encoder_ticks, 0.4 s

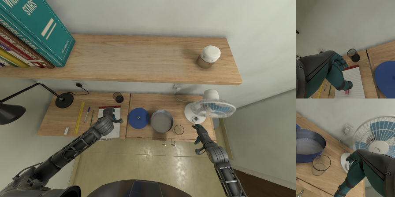R joints -51 29 8 128 14 -41 18, 273 -335 176, -1 0 -100, 100 0 -1, 96, tips 15 -12 123, 21 106 124, 4 106 125, -13 107 122. L joints -17 46 -27 131 -6 -80 77, 353 269 225, -1 0 -100, -88 -47 1, 46, tips 15 -17 124, 24 -77 125, 6 -78 125, -10 -40 66. Torso joints 607. Base. Head 5 68. Camera 217 5 946, 37 3 -93, 9 -100 0
1467,2380,2137,3509,2204,1576,2258,96,15,-12,123,21,106,124,4,106,125,-13,107,122,1858,2577,1737,3537,1974,1133,2919,46,15,-17,124,24,-77,125,6,-78,125,-10,-40,66,607,0,0,2048,2104,2821

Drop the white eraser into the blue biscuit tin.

1468,2379,2136,3509,2202,1576,2258,96,15,-12,123,21,106,124,4,106,125,-13,107,122,1689,2666,1882,3508,1999,1210,3064,46,15,-16,124,23,-77,125,7,-78,125,-10,-41,66,608,0,0,2048,2104,2821
